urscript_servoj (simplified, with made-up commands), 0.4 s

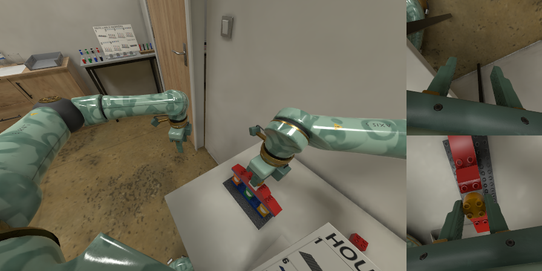R joints 108 26 -103 115 -117 93 9, 417 -72 907, 1 0 -100, 78 -62 0, 30. L joints 88 47 -88 101 112 -102 5, 508 236 855, 1 0 -100, 99 16 1, 52. Torso joints 264. Base. Camera 173 26 1301, 66 23 -71, 32 -95 0
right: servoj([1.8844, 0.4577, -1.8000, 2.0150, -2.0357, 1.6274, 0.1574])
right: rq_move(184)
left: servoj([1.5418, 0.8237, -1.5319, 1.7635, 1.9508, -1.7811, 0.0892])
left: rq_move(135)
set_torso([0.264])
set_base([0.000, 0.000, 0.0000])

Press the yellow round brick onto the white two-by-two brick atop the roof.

right: servoj([1.8749, 0.4566, -1.8057, 2.0127, -2.0418, 1.6213, 0.1615])
right: rq_move(255)
left: servoj([1.5428, 0.8231, -1.5317, 1.7624, 1.9521, -1.7821, 0.0891])
set_base([0.000, 0.000, -0.0001])
